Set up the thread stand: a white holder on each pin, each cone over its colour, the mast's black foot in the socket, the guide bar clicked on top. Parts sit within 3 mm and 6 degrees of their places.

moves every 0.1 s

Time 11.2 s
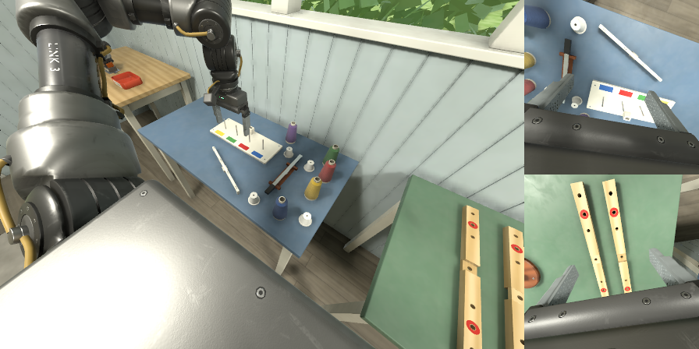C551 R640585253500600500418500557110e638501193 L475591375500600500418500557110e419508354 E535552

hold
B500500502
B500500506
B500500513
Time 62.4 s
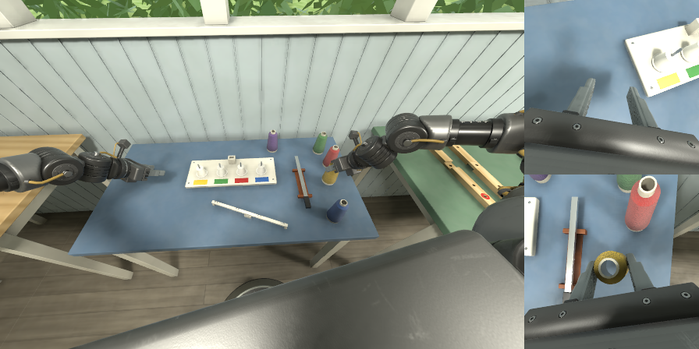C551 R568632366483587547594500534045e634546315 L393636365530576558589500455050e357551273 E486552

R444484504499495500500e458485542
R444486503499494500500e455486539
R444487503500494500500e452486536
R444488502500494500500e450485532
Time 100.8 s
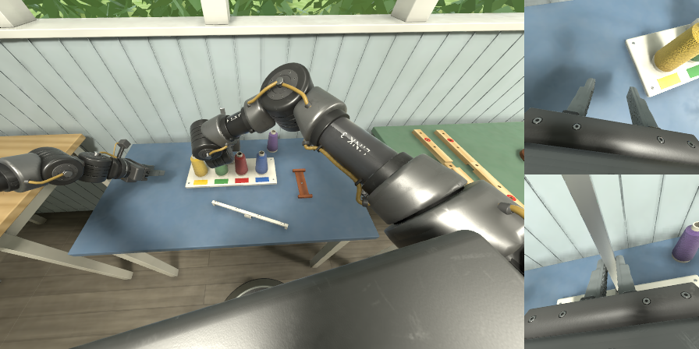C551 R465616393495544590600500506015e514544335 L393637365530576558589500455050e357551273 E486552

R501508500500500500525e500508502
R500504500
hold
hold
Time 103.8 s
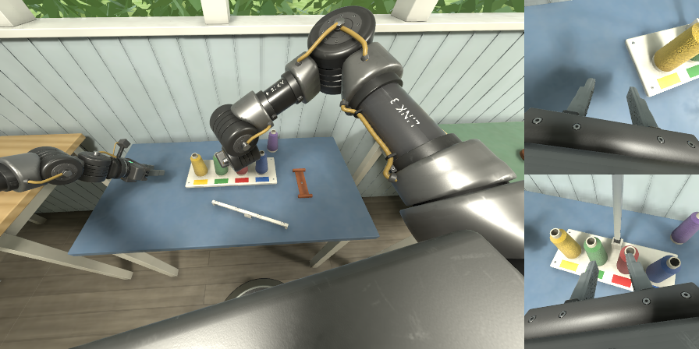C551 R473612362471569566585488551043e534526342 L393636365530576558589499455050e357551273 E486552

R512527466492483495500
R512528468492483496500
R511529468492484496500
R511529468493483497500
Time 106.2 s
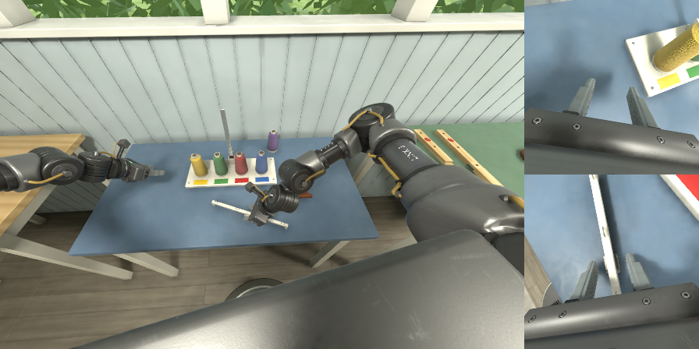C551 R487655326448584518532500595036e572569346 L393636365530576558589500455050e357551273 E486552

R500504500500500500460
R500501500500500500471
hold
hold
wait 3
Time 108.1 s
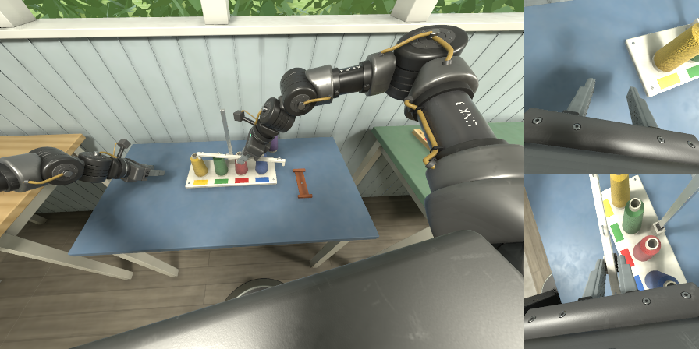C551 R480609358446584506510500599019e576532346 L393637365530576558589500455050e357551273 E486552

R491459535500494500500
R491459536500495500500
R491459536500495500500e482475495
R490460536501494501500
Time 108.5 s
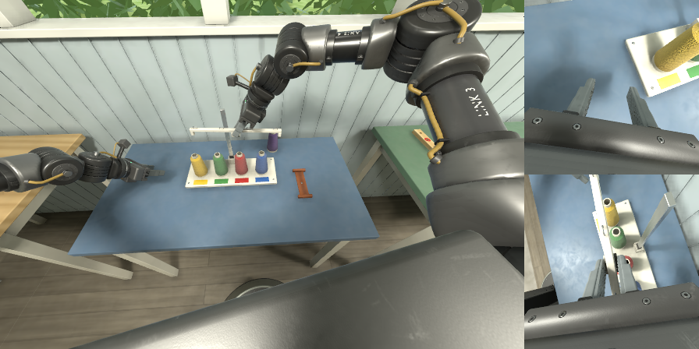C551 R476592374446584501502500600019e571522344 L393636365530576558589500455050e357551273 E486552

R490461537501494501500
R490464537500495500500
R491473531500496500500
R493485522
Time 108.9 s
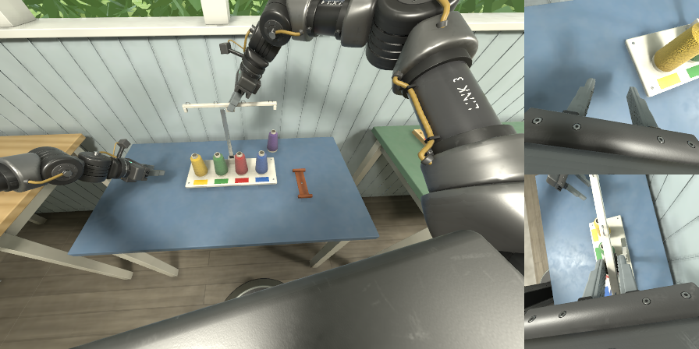C551 R473579387446584497495500600019e558516342 L393636365530576558589500455050e357551273 E486552

R497494512
hold
hold
hold
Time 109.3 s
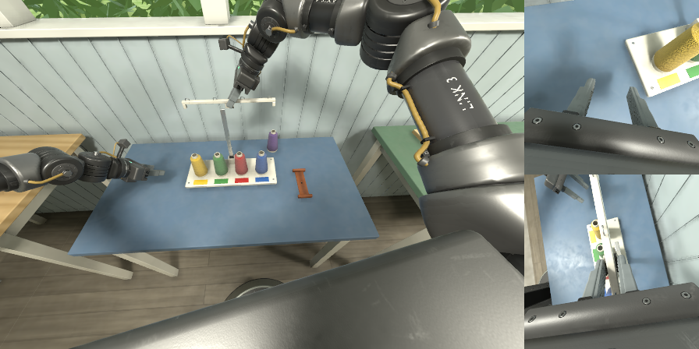C551 R472578389446584497495500600019e554516342 L393636365530576558589500455050e357551273 E486552

hold
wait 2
R500500500
R500501500
hold
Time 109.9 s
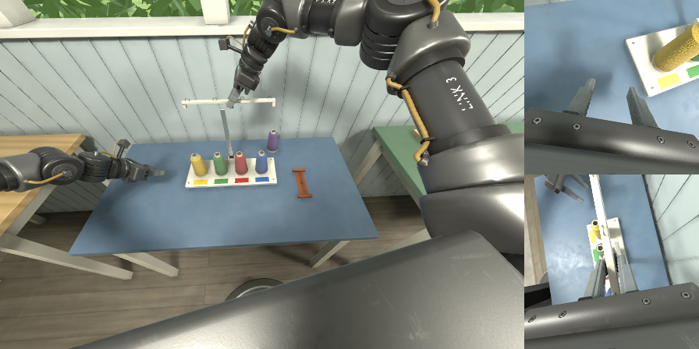C551 R472578389446584497495500600019e554516342 L393636365530576558589500455050e357551273 E486552

R500500500
hold
hold
R493501502
R485504505500499500500
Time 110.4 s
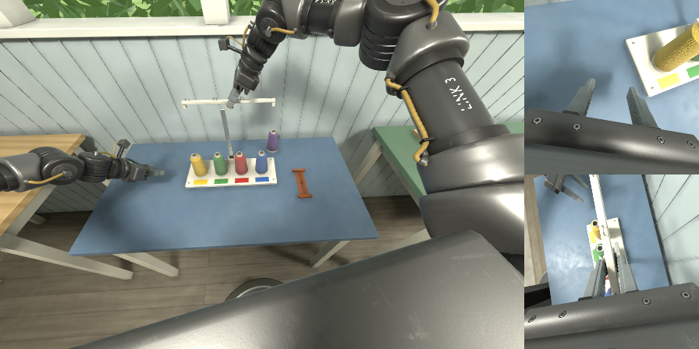C551 R471578390446584497495500600019e553516342 L393636365530576558589500455050e357551273 E486552

R481506506
R482505506
R490504504
R497503501
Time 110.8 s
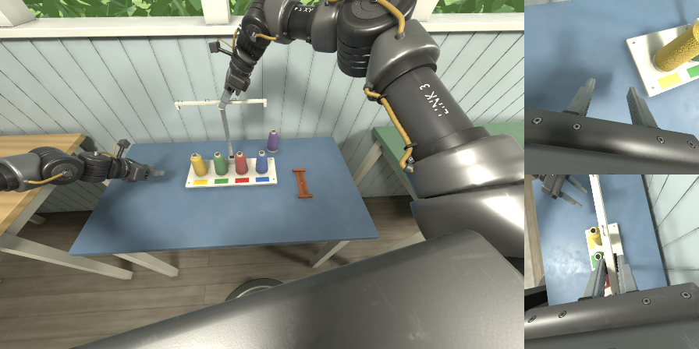C551 R464580392446584497494500600019e544519342 L393637365530576558589499455050e357551273 E486552

R501504500
R501505500
R500506500
R499506499
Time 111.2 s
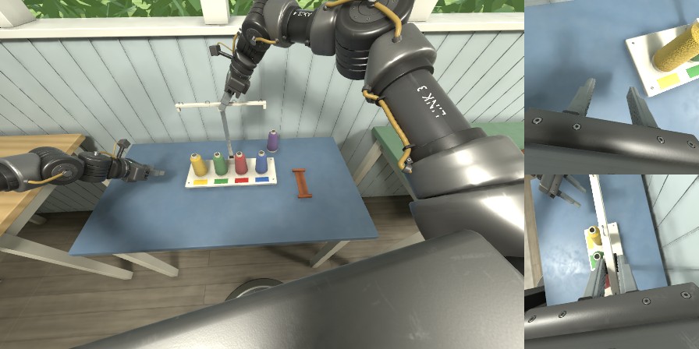C551 R464582392446584497494500600019e544520342 L393636365530576558589500455050e357551273 E486552

hold
hold
R501499500
hold
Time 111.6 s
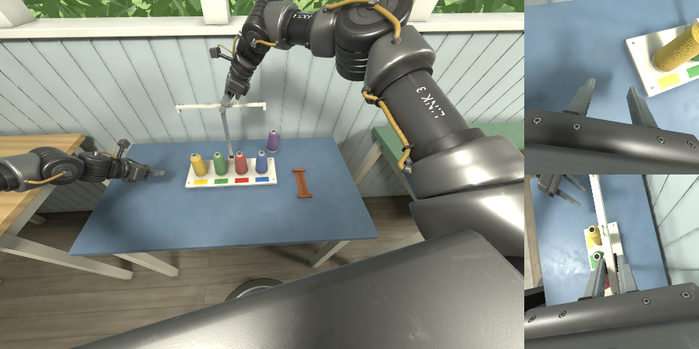C551 R464583392446584497494500600019e544520342 L393636365530576558589500455050e357551273 E486552

hold
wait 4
R500503500
R501507500
R501510500
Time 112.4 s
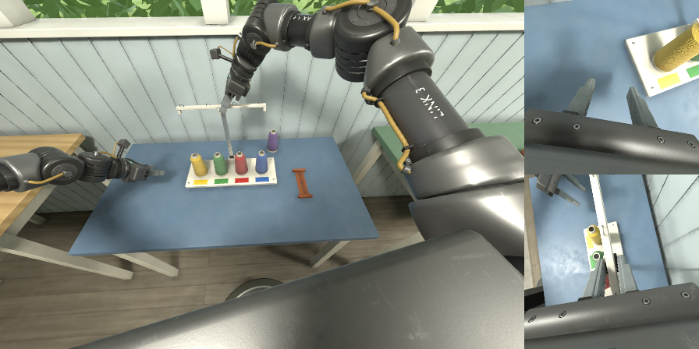C551 R464585392446584497494500600019e545521343 L393636365530576558589500455050e357551273 E486552

R500511500
R500514499
R500517500
R500517501
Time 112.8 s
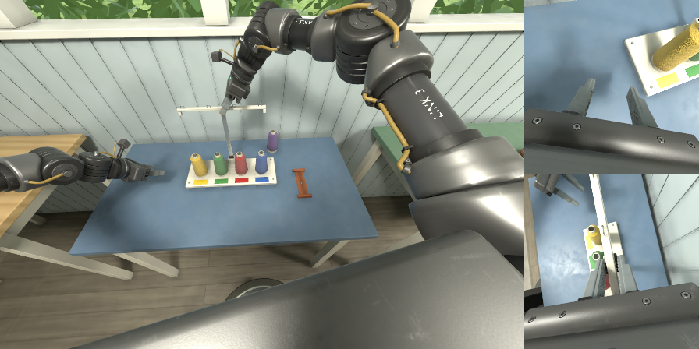C551 R464586393445583498494499600019e545522344 L393636366530576558589500455050e357551274 E486552

hold
R500512501
R500507501
R500502501
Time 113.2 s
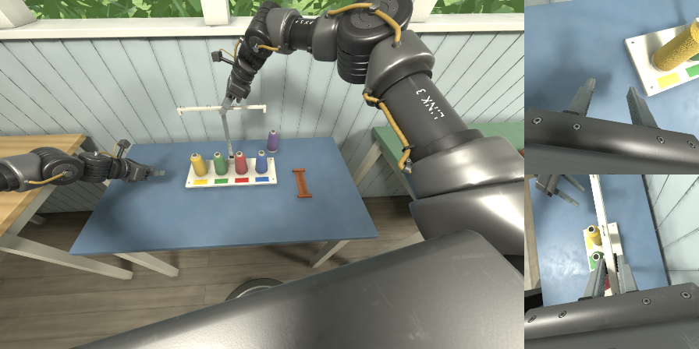C551 R464585392444583497494499600019e546522344 L393636365530576558589500455050e357551274 E486552

R500497501
hold
R501497499
hold
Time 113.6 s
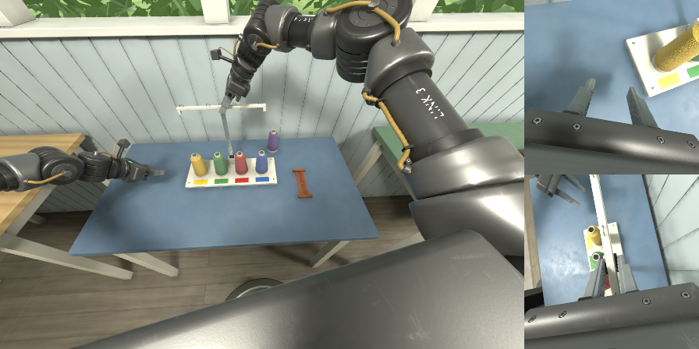C551 R464585392445583497494500600019e545521343 L393636365530576558589499455050e357551273 E486552

hold
hold
hold
R501501499
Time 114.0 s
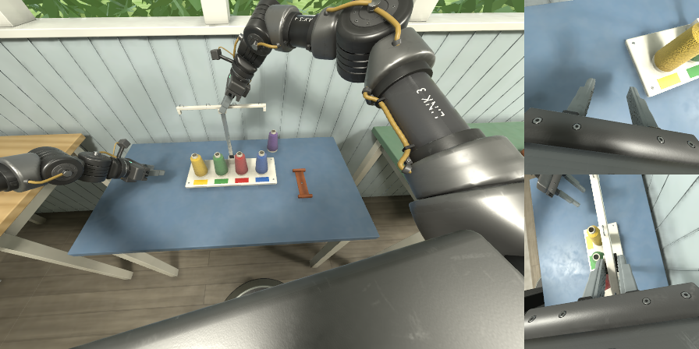C551 R464585392445583497494500600019e545521343 L393636365530576558589499455050e357551273 E486552

R501502499
R501503500
R501503500500500499523
hold
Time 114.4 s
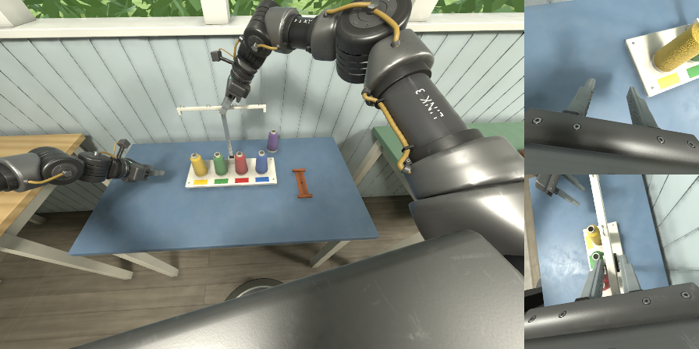C551 R464586392445584497494500600032e545522343 L393636365530576558589500455050e357551273 E486552

R501502499
hold
hold
R500500500
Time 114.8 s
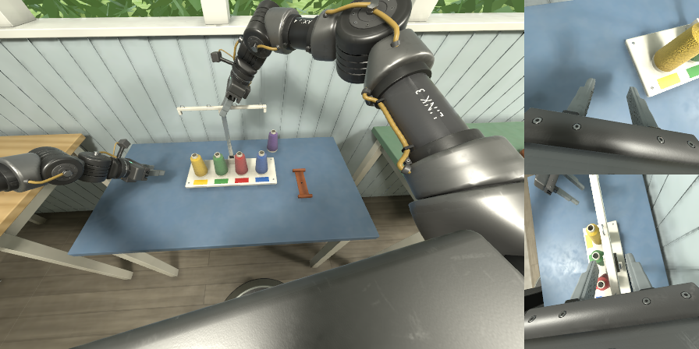C551 R464586392446584497494500600042e545522343 L393636365530576558589500455050e357551273 E486552

hold
hold
hold
hold
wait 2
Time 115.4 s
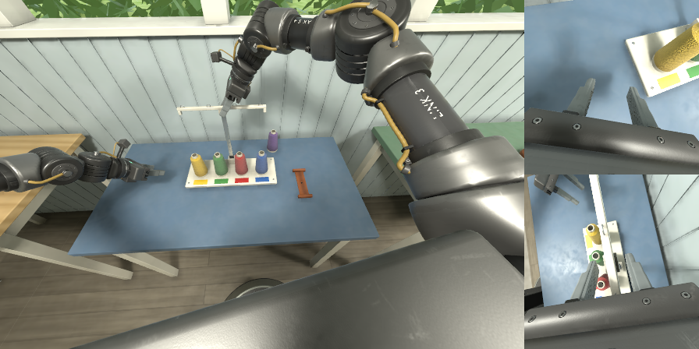C551 R464586392446584497494500600042e545522343 L393636365530576558589500455050e357551273 E486552

hold
hold
hold
hold
hold
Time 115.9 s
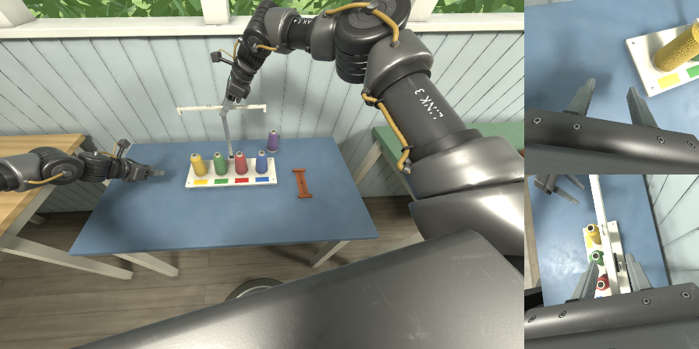C551 R464586392446584497494500600042e545522343 L393636365530576558589500455050e357551273 E486552

hold
R502491500
R505481500
R507466500
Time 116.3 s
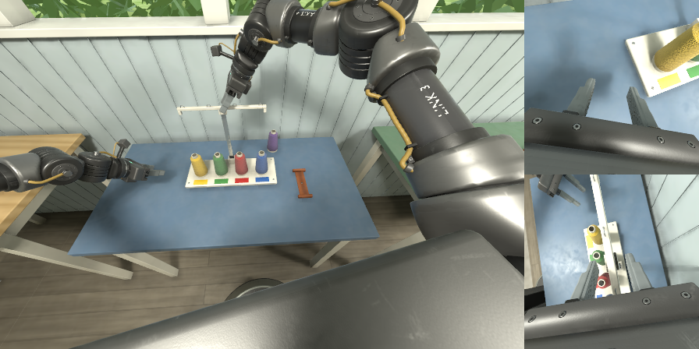C551 R466581392446584497494500600042e546520342 L393636365530576558589499455050e357551273 E486552

R507456500
R504449500
R500450499
R498461499
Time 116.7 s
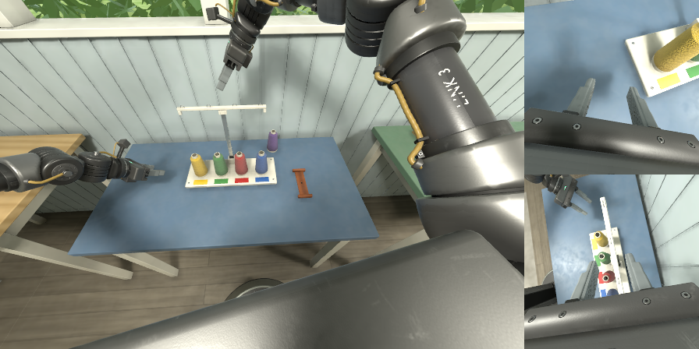C551 R467560392446584497494500600042e543509338 L393636365530576558589500455050e357551273 E486552

R498474500
R499487500
hold
hold
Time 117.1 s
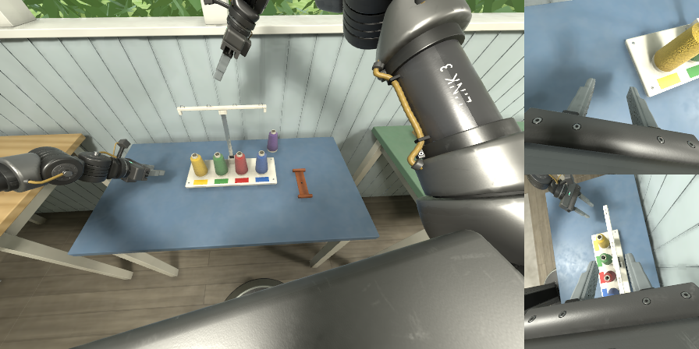C551 R466556392446584497494500600042e540506335 L393636365530576558589500455050e357551273 E486552

hold
R500500500
hold
hold
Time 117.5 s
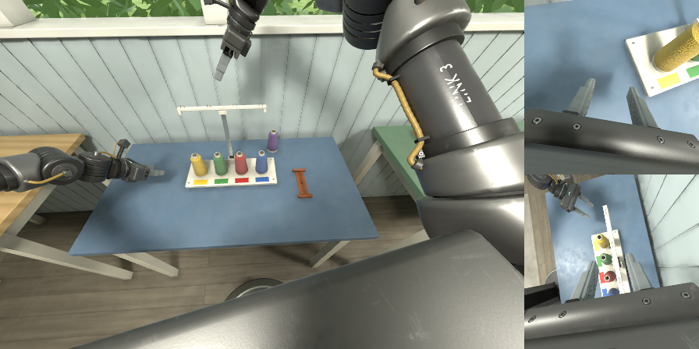C551 R466556392446584497494500600042e540506335 L393636365530576558589500455050e357551273 E486552

hold
hold
hold
hold
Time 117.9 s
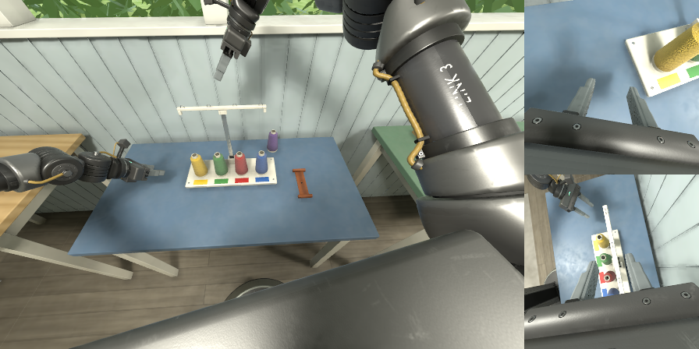C551 R466556392446584497494500600042e540506335 L393636365530576558589500455050e357551273 E486552

done
